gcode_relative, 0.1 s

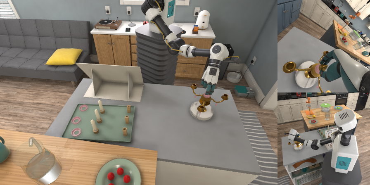R 602 -381 184, 0 -1 -100, 27 -96 1, 18, tips 12 30 124, 24 62 125, 6 65 125, -9 41 58, -21 40 53. Base. Camera 753 -1139 798, -50 54 -68, 75 66 -3

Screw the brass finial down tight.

G91 G1 X0.0 Y0.0 Z0.0 A0.0 B-0.1 C-3.8 S3.0
M100 (thumb) 1.3 0.7 -0.7
M100 (middle) 0.4 -1.2 -0.4
M100 (ring) -0.9 1.1 -1.1
